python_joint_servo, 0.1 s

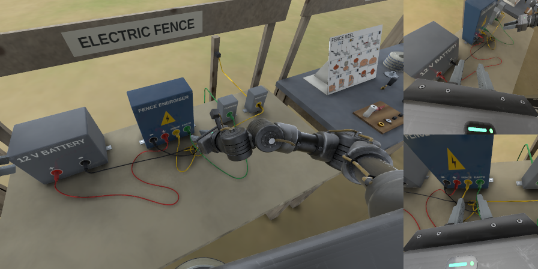R joints 46 39 -66 122 -31 -60 -93, 552 -114 153, 73 35 -58, 44 -90 1, 30. L joints 49 92 -54 124 -33 15 -103, 458 373 299, 50 -64 -57, -79 -61 -1, 30. Torso joints 840. Base. Camera 125 -19 681, 62 -16 -77, -25 -97 0
right.servo_j([0.803, 0.675, -1.159, 2.123, -0.536, -1.042, -1.626])
right.gripper.move(0.030)
left.servo_j([0.864, 1.612, -0.934, 2.168, -0.572, 0.268, -1.795])
left.gripper.move(0.030)
torso.move(0.840)
base.move(0.000, 0.000, 0.000)

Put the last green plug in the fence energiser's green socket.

right.servo_j([0.852, 0.749, -1.150, 2.262, -0.718, -0.976, -1.466])
left.servo_j([0.864, 1.611, -0.933, 2.168, -0.574, 0.267, -1.795])
